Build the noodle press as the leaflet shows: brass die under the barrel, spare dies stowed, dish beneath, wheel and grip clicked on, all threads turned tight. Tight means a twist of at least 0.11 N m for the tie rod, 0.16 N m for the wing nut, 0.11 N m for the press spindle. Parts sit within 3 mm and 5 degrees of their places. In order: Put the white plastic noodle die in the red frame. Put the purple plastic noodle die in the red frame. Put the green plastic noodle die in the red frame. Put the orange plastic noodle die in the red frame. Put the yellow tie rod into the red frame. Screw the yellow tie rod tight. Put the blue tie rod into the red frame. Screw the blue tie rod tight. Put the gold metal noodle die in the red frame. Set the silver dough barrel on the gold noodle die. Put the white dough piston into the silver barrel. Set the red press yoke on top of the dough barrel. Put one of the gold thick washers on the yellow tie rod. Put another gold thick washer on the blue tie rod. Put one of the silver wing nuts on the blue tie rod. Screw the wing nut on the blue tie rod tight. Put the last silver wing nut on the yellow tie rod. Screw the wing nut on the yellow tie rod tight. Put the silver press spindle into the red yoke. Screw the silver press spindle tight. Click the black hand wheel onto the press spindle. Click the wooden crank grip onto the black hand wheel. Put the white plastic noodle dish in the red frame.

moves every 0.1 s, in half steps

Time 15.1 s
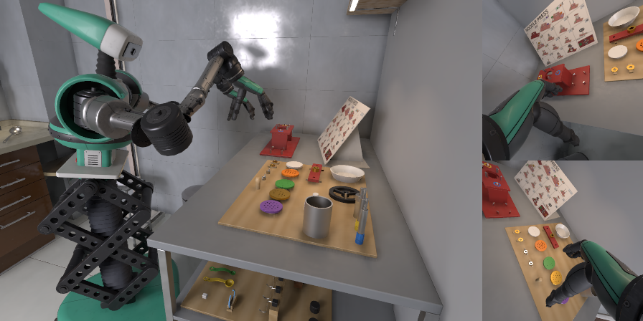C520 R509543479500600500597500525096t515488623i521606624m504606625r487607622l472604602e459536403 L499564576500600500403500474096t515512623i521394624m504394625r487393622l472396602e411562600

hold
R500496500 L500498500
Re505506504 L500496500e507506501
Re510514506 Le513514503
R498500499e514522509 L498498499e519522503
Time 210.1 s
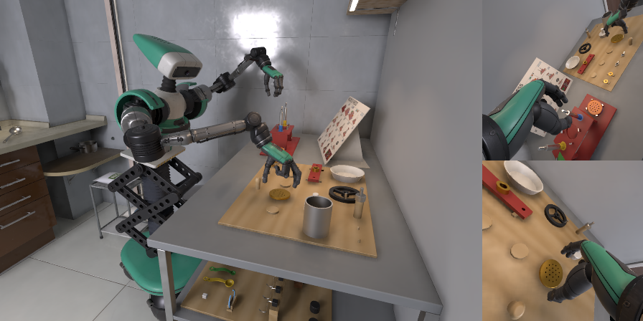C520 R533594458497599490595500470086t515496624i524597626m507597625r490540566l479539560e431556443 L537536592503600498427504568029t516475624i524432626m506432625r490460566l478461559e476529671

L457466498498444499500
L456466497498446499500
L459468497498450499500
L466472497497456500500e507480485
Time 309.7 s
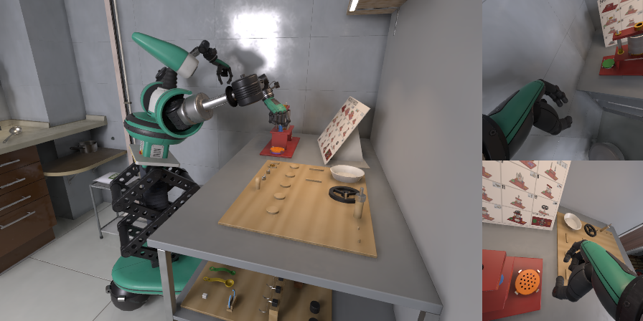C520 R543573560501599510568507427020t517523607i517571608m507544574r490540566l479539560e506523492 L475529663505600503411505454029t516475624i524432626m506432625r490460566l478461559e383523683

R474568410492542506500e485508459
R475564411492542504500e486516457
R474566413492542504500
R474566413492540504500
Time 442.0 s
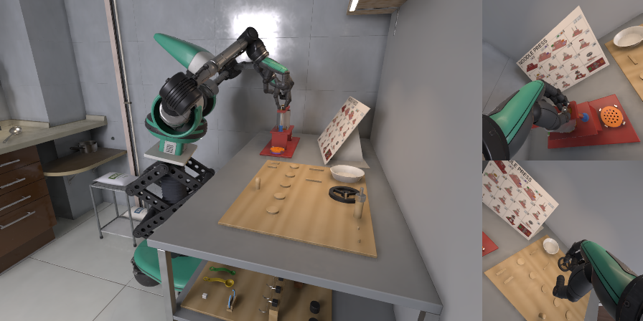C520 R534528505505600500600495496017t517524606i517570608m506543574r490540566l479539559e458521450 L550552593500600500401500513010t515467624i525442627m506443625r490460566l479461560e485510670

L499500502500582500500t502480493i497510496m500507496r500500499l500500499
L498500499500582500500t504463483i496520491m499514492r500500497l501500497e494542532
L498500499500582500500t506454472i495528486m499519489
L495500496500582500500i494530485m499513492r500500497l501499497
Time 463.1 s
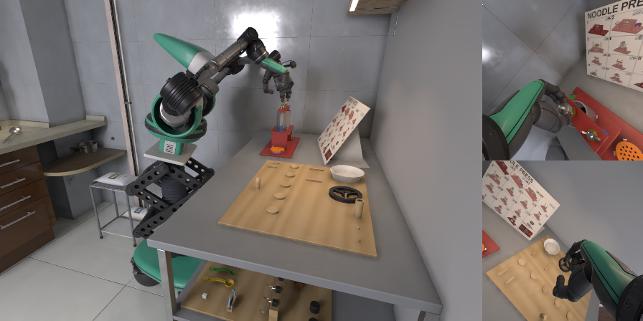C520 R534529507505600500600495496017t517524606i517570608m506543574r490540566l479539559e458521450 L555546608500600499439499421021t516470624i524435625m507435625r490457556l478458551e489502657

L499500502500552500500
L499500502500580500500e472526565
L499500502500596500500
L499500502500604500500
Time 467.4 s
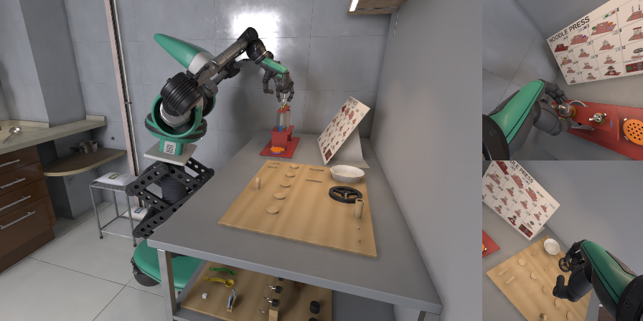C520 R534529507505600500600495496017t517524606i517570608m506543574r490540566l479539559e458521450 L555546608500600499410499456037t515479624i524427625m506427625r490460566l479461560e484507668

L500496500503378500500t500498500i500503500m500503500e543458395
L500498500502378501500t500492500i500508500m500508500
L500498500502382501500t500498500i500501500m500501500e533476392
L498502499502400501500t500492499i499503500m500503499r500500499l500500499e520482407
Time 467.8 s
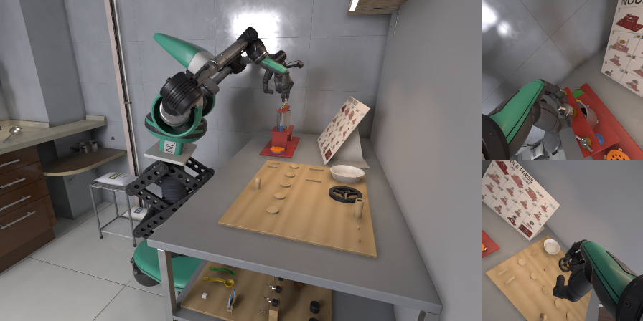C520 R534529507505600500600495496017t517524606i517570608m506543574r490540566l479539559e458521450 L555546608500600499474499403028t515475624i524432625m506432625r490460566l479461560e492500648

L498496499503426500500t501485496i499506498m500506497r500500497l501500497e506480424
L500496500502460501500t502480495i499510498m499509497
L500496503500490500500t502483495i499507498r500500497l501499497
L499498504500524500500t503482494i499508498m500507498r500500497
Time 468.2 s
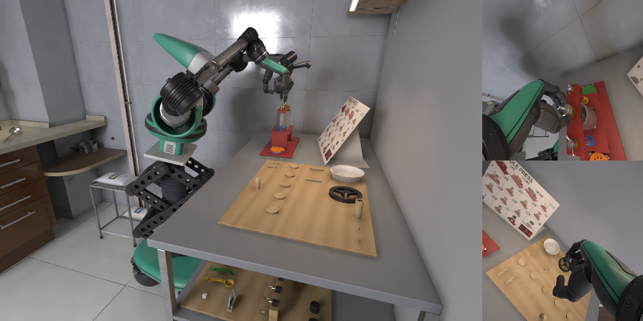C520 R534529507505600500600495496017t517524606i517570608m506543574r490540566l479539559e458521450 L556546608500600500508500400021t514471624i523435625m506435624r490460563l479461556e494498638

L499498504500554500500r500500497l500500498e476486535
L499498504500584500500i499508498r500500497l500500498
L500498503500608500500t502481494l500500498
L500498503502620501500r500499497l500499498
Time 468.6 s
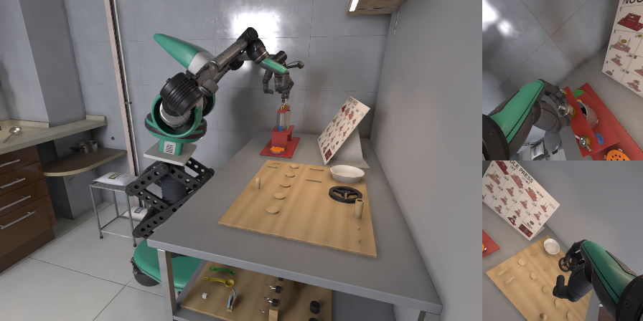C520 R534529507505600500600495496017t517524606i517570608m506543574r490540566l479539559e458521450 L555546608500600500456500410021t515471624i523435625m506436624r491460559l479460554e488497649

L500500500502624501500l500499498e475552617
L500500500500624500500
L500498503498622499500r499499499l500499499
L500498500500622500500
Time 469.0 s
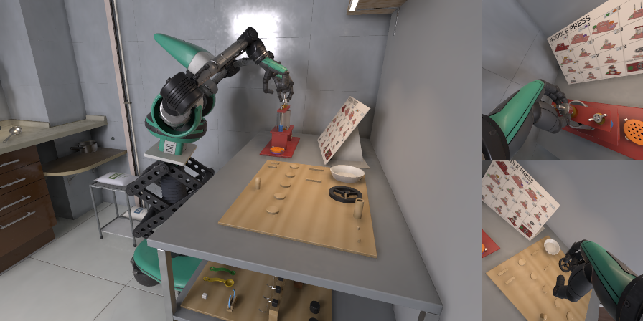C520 R534529507505600500600495496017t517524606i517570608m506543574r490540566l479539559e458521450 L555546608499600500403499475021t515471624i523435625m506436624r490459557l478459552e482508671

L500500500501622498500
L498500499500622500500t501482495r500498499
L497500500498622499500e498548527
L498500499499622502500
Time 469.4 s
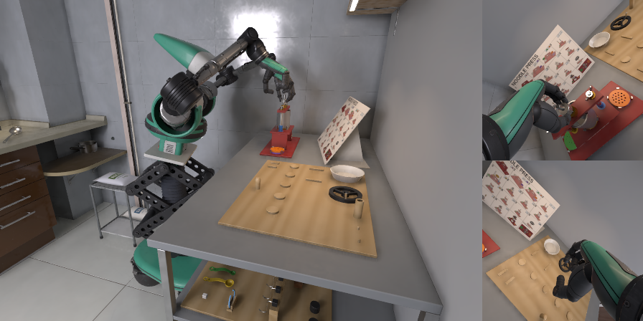C520 R534529507505600500600495496017t517524606i517570608m506543574r490540566l479539559e458521450 L555546608499600501418499557021t515470624i523434625m506435624r490457556l478458551e480521681

L498500499500620500500
L498500499500620500500
L498500499500618500500e561514449
L498500499499600502500
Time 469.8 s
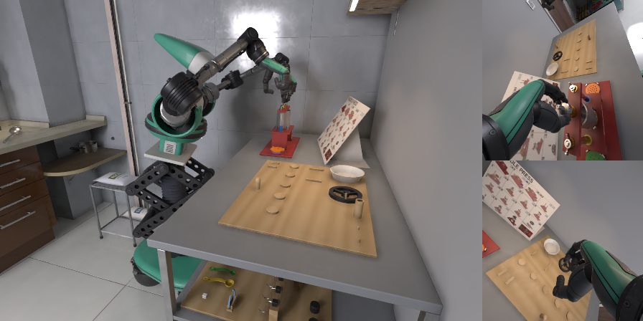C520 R535529507505600500600495496017t517524606i517570608m506543574r490540566l479539559e458521450 L556546608500600501488499599021t514470624i523434625m506435624r490457556l478458551e490525675

L496500499500574500500
L496500499500540500500
hold
hold
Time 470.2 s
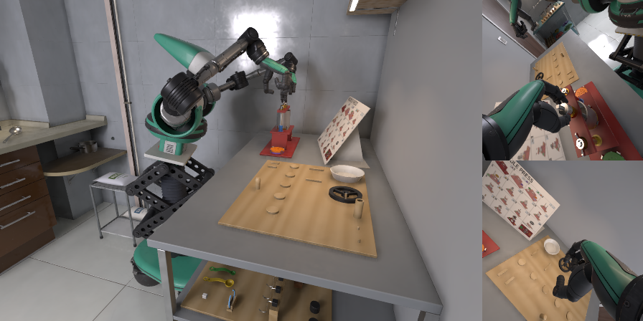C520 R535529507505600500600495496017t517524606i517570608m506543574r490540566l479539559e458521450 L556546608500600499523501597021t514470624i523435625m506435624r490457556l478458551e496526668

L496500499503500500500
hold
Lt502486496i499507498m500505498
Lt501495499i500502500m500502500
Lt500501500i500499500m500499500
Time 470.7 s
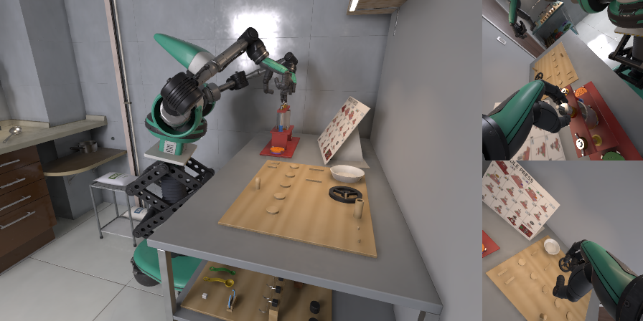C520 R534529507505600500600495496017t517524606i517570608m506543574r490540566l479539559e458521450 L556546608500600500523500597022t514472624i523434625m506435624r490457556l478458551e497526668

L497498500t500501500i500498500
Lt500501500i500498500m500498500
Lt501501500i500497500m500497500
Lt501506500i500494500m500494500r500501501l500501501
Lt501507500i500496500r500501502l500502504
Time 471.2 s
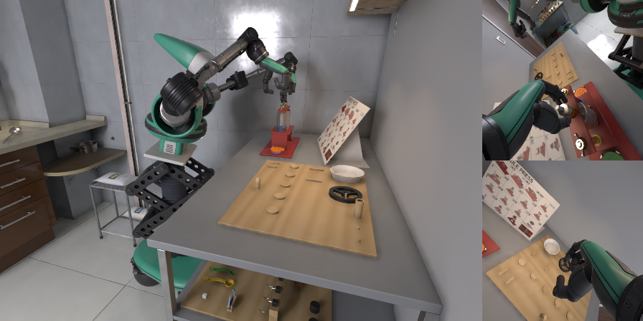C520 R534529507505600500600495496017t517524606i517570608m506543574r490540566l479539559e458521450 L555546608500600500523500597030t514475624i523430625m506431624r490457556l478459551e497526668

Lt501504500m500497501r500502506l500501503
Li500499500r500501504l501502503
L499500502500496500500r500503504l501501504
L500500500500476500500r500502503e482494519
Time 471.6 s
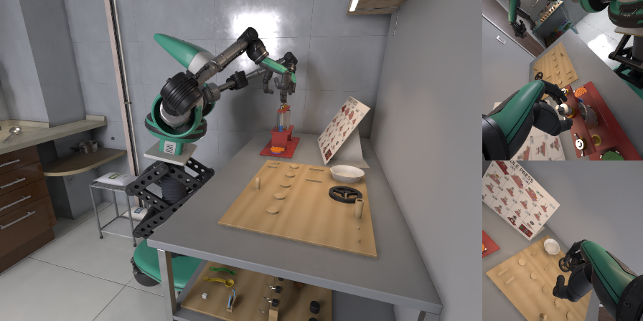C520 R534529507505600500600495496017t517524606i517570608m506543574r490540566l479539559e458521450 L555546608500600500522500598037t515479624i523427625m506427625r490460562l479461556e496526668

L500500500500448500500r500501503l500499503
L499498502500416500500l500500502
L499498502498394499500r500499502e436490558
L499498502500382497500
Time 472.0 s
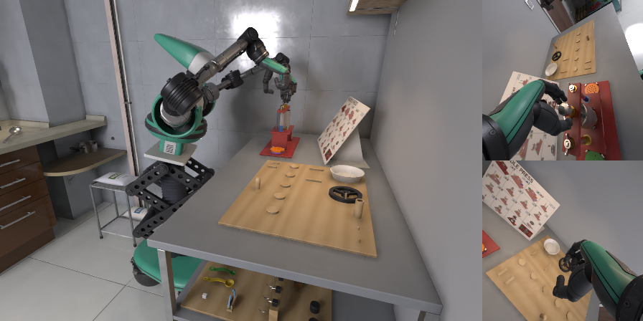C520 R534529507505600500600495496017t517524606i517570608m506543574r490540566l479539559e458521450 L556546608499600501469499595037t515479624i523427625m506427625r490460565l478461559e487525678

L498498499500380497500
L500498497498378499500e464468512
L500498497498378499500
L501498498500378497500e497442469
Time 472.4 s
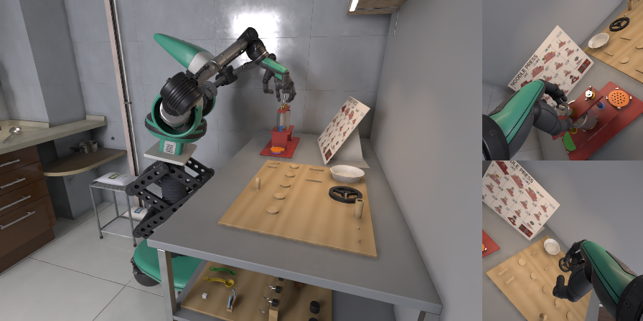C520 R534529507505600500600495496017t517524606i517570608m506543574r490540566l479539559e458521450 L555546608498600500408499539037t515479624i523427625m506427625r490460566l478461560e480518680

L501498498501378498500
L500498500501378498500e526434428
L500498500501378498500
L502498501503378500500e540446400
